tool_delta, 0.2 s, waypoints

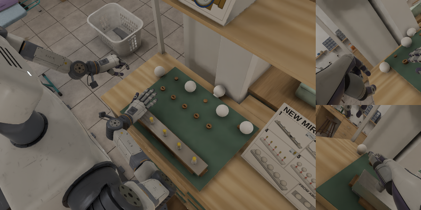R -189 1007 591, 26 88 39, 51 -47 72, 30, tips 55 104 75, 27 143 97, 4 153 102, -17 145 97, -40 122 86. L -263 886 737, 40 88 24, -76 47 -45, 14, tips 15 -27 124, 15 -68 125, 6 -44 74, -10 -40 66, -21 -39 59. Base. Camera 1022, -10 85 52, 99 12 0

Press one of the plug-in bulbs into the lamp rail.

R494506487500499500500t500500500i500499501m500500500r500500500l500501499 L498499501500500500501t500500500i500500500m500500500r500499499l500500499 B500500500
